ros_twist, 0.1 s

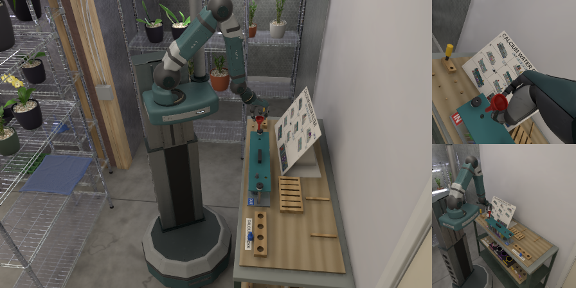R 87 422 240, 0 1 -100, 10 99 1, 23, tips 15 20 124, 15 72 126, 7 44 64. Base. Camera 1364 -211 1236, -74 23 -63, 32 95 -3

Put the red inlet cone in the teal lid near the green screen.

twist: {linear: {x: -0.007, y: 0.004, z: 0.007}, angular: {x: 0.00, y: 0.00, z: 0.00}}
gripper: {position: 0.008}
thumb: {thumb_x: 0.000, thumb_y: 0.000, thumb_z: 0.000}
index: {index_x: 0.000, index_y: 0.000, index_z: 0.000}
middle: {middle_x: 0.000, middle_y: 0.000, middle_z: 0.000}
cmd_vel: {linear: {x: 0.000, y: 0.000}, angular: {z: -0.10}}
